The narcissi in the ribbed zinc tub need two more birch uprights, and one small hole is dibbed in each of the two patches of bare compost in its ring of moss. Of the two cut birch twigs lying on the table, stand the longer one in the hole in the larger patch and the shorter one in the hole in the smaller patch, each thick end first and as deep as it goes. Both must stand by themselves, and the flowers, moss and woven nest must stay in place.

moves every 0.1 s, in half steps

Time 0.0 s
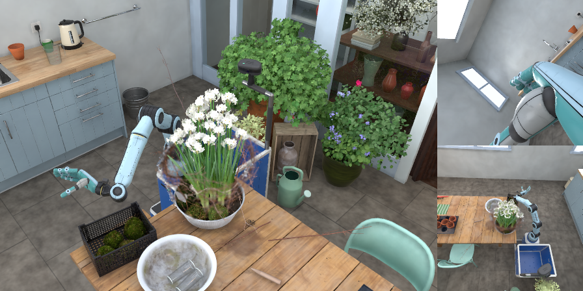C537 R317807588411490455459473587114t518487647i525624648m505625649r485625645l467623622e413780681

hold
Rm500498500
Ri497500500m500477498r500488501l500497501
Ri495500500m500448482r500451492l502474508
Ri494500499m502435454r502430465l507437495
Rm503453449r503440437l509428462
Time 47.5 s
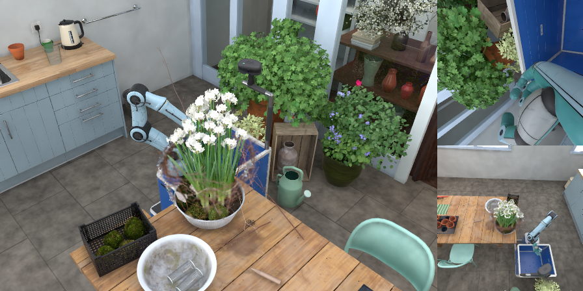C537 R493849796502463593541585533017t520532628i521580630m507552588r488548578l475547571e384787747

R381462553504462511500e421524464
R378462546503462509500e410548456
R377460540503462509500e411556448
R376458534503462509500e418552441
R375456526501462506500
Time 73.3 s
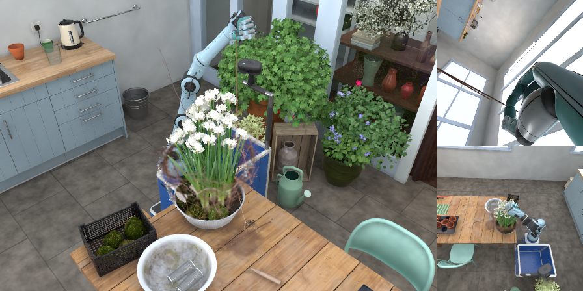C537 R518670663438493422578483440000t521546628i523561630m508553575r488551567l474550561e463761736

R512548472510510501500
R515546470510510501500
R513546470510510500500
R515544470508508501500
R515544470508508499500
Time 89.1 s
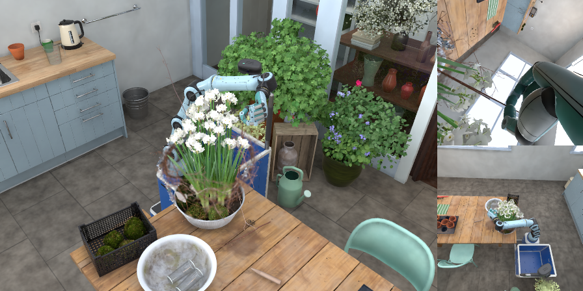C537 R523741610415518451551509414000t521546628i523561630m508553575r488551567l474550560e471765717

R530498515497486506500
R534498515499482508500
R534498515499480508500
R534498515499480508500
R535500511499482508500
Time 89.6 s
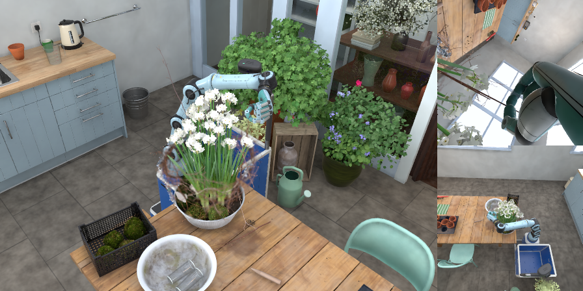C537 R531741613421513441561511421000t521546628i523561630m508553575r488551567l474550560e469764720

R531502509499484506500
R523500506499488504500
hold
hold
hold
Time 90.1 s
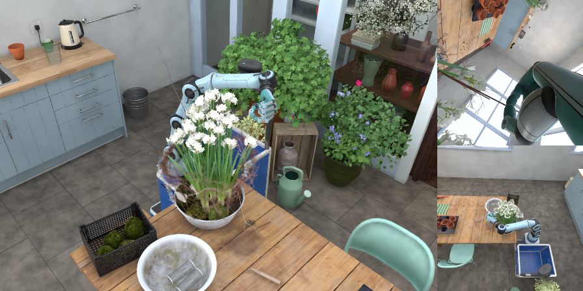C537 R535741614425511435566512426000t521546628i523561630m508553575r488551566l474550560e468764721

hold
R497500506500502500500
R494498513498506500500
R489498523494510497500
R486498528492514497500
R485500530490516497500
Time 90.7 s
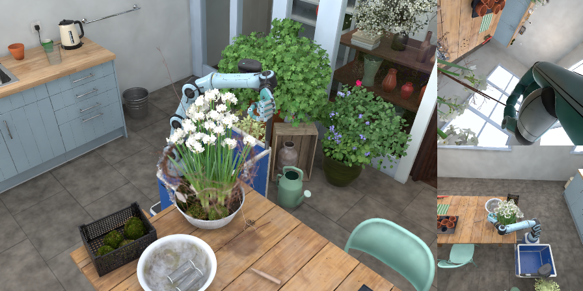C537 R534741617422510438563510423000t521546628i523561630m508553575r488551567l474550560e468763722

R487500532490516497500
R489500535490514497500
R489498535490512497500
R489500535490512497500
R490500537492510497500
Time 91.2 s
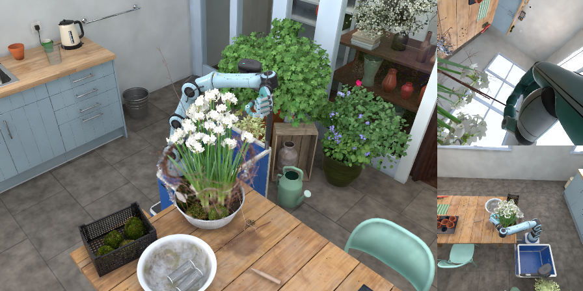C537 R531741624417508445555503417000t521546628i523561630m508553575r488551567l474550560e467763724

R494502538492508499500
R501502536492506499500
R509506536491502503500
R515506535493498503500
R514504526495496505500
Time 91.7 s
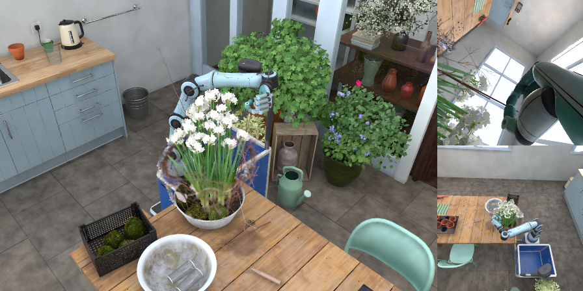C537 R531741632415505447553498415000t521546628i523561630m508553575r488551567l474550560e466762727

R513502520497496504500
hold
hold
hold
hold
R505500495502498502500
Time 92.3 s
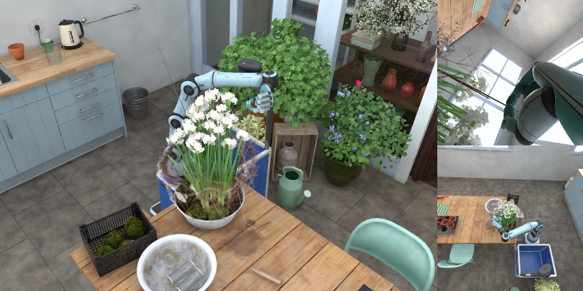C537 R533741634416503445555497416000t521546628i523561630m508553575r488551567l474550560e465762728

R510500489
R515500482503494505500
R520500477505492505500
R518498472507492505500
R519498470507492505500
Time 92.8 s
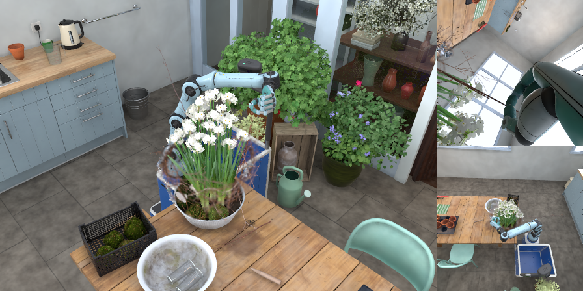C537 R536741630419502442558502419000t521546628i523561630m508553575r488551567l474550560e467763726

R515498468508492503500
R509496467510492503500
R503498464510494501500
R499496464508494501500
R499498464508494501500
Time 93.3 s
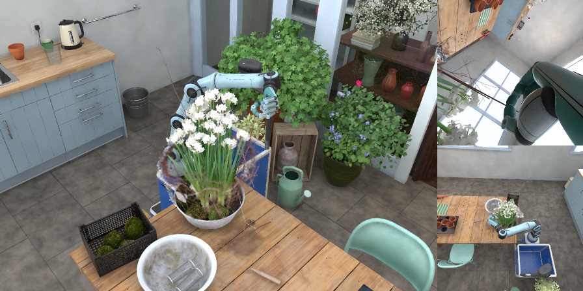C537 R538741622421505439562509422000t521546628i523561630m508553575r488551566l474550560e470764723

R497496463508496499500
R494498463508496499500
R493498465509498497500
R492500472506498499500
R495500479504498499500
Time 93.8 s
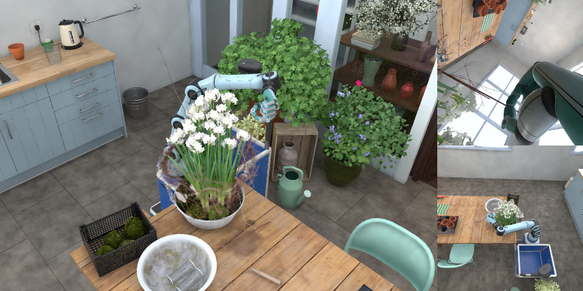C537 R537741615422509438563513423000t521546628i523561630m508553575r488551567l474550560e472765720

R496500489
hold
hold
hold
R497500491502500498500
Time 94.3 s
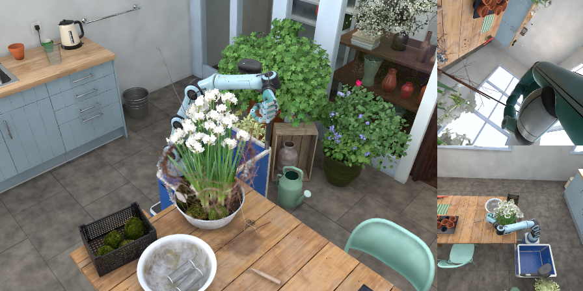C537 R536741614423509437564513424000t521546628i523561630m508553575r488551566l474550560e471765720

R494498485504500499500
R490500474507500497500
R487498468507502497500
R479500466507504495500
R475500468507504495500
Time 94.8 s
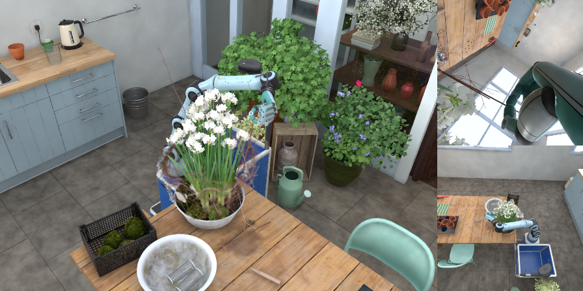C537 R534741608422514439563515424000t521546628i523561630m508553575r488551567l474550560e473766717

R465498475505506493500
R465498480503508492500
R461498490501512492500
R464500501499512494500
R469500507497512493500
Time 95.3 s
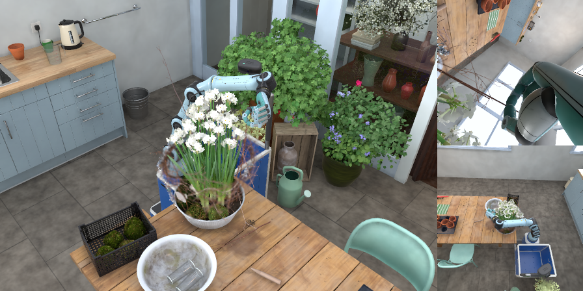C537 R526741605419519445558513420000t521546628i523561630m508553575r488551567l474550560e471766715

R478500509497508495500
R489500506498506498500
hold
hold
hold
R497500504498502500500
